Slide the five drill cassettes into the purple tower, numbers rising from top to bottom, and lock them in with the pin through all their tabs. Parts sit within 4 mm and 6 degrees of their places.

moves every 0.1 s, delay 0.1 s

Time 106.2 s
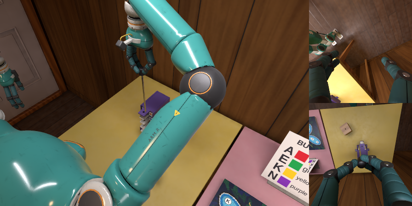C546 R488602392500600499421501562009t500486645i512508646m488516647e523571333 L347663422505600502468500595102t500560646i512441647m488441647e299588363

hold
hold
R500503499502500502500
R500506498503500504500
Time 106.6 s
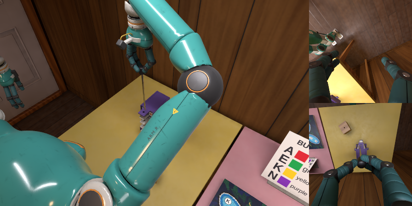C546 R488602393500600500421500562009t500486645i512508646m488516647e523571334 L347663422505600502468500595102t500560646i512441647m488441647e299588363

R501508498502500503500
R501508499
R500509500500500501500
R499509500
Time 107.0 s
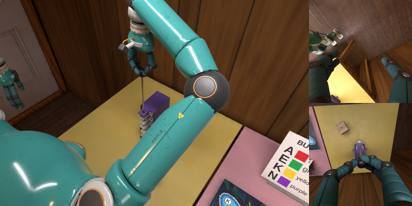C546 R488605393496600502421496562009t500486645i512508646m488516647e527574332 L347663422505600502468500595102t500560646i512441647m488441647e299588363

R500509500
R500510500
R500514500
R500518500
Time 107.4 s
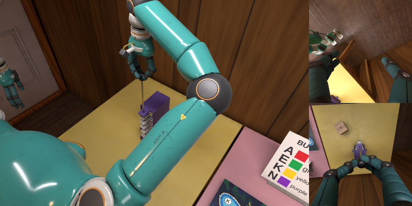C546 R488610393496600502422495562009t500486645i512508646m488516647e529576332 L347663422505600502468500595102t500560646i512441647m488441647e299588363

R500523500
R500526500i500497499e507507497
R500526499
R500526499t500511495i500496499m500487495
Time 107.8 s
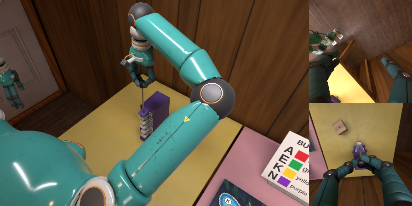C546 R488620393496600502422495562009t500486645i512508646m488516647e532579331 L347663422505600502468500595102t500560646i512441647m488441647e299588363

R500527500t500510496
R500527500i500496499
R500526499
R500527499
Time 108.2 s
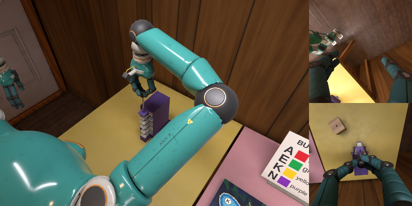C546 R488632393496600502422495562009t500486645i512508646m488516647e534584332 L347663422505600502468500595102t500560646i512441647m488441647e299588363

R500527500e504507500
R500527500e503508502
R500525500t500511495i500496498e504510502
R500524499t500510496e505511501
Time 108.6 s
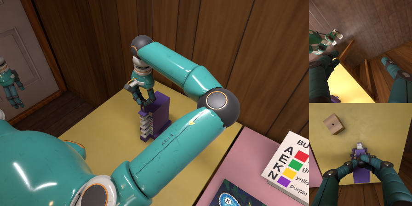C546 R488642393496600502422495562009t500486645i512508646m488516647e536587332 L347663422505600502468500595102t500560646i512441647m488441647e299588363

R500519500i500497499e504509501
R500514500e502505501
R500510500
R500507500
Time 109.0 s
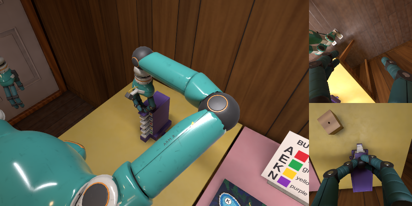C546 R488651393496600502422495562009t500486645i512508646m488516647e537591333 L347663422505600502468500595102t500560646i512441647m488441647e299588363

hold
R500504500t500512495i500496498m500486495
Rt500514494i500494498m500485494
Rt500515493m500484493
Rt500511495i500495498m500488495
R500503500t500504499i500499500m500496499
Rt500499500i500501500m500501500
Rt500498500i500503500m500502500
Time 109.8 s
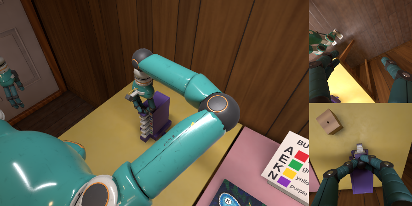C546 R488651393496600503422495562010t500485645i512508646m488516646e537591333 L347663422505600502468500595102t500560646i512441647m488441647e299588363

Rt500497500i500504500m500503500
Rt500496500i500505500m500503500
R500499501t500487500i500519500m500512500
R500495500t500481500i500526500m500519500
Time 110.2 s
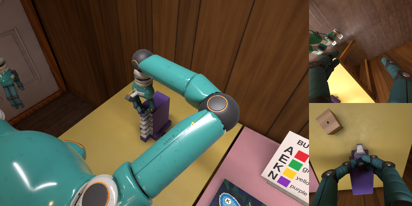C546 R488652393496600502422495562016t500482645i512512646m488520646e537591333 L347663422505600502468500595102t500560646i512441647m488441647e299588363

R500490500t500482500i500524500
R499484499i500514500
R497478496i500505500
R492473489m500501500
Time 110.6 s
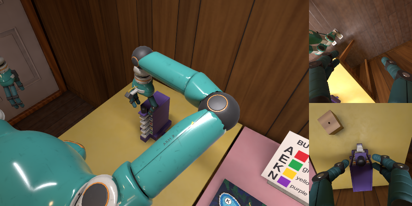C546 R487647393496600502422495562058t500462645i512538646m488537646e537589332 L347663422505600502468500595102t500560646i512441647m488441647e299588363

R485472481
R478475474e497482489
R475481469e496483490
R477487471e497487492
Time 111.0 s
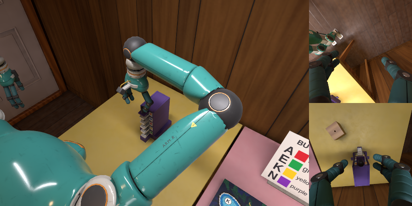C546 R480636383496600503422495562060t500461645i512538646m488538646e535582328 L347663422505600502468500595102t500560646i512441647m488441647e299588363

R481491476e498491494
R487495484e498494497
R492497490
R496498495
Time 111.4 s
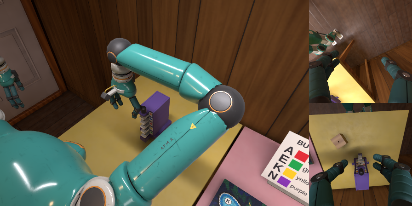C546 R473632374496600503422495562060t500461645i512538646m488538646e534579326 L347663422505600502468500595102t500560646i512441647m488441647e299588363

hold
hold
hold
hold
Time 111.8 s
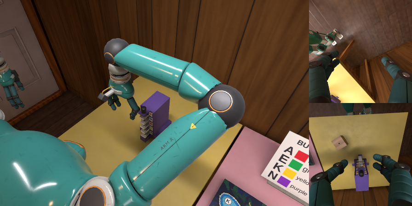C546 R472632373496600502422495562060t500461645i512538646m488538646e534579326 L347663422505600502468500595102t500560646i512441647m488441647e299588363

hold
hold
hold
hold
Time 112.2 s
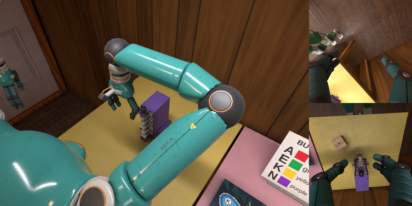C546 R472632373496600502422495562060t500461645i512538646m488538646e534579326 L347663422505600502468500595102t500560646i512441647m488441647e299588363

hold
hold
hold
hold
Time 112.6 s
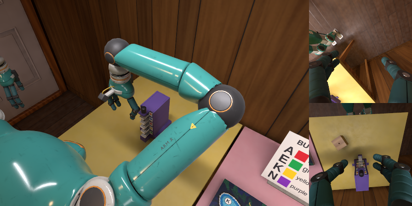C546 R472632373496600502422495562060t500461645i512538646m488538646e534579326 L347663422505600502468500595102t500560646i512441647m488441647e299588363

done
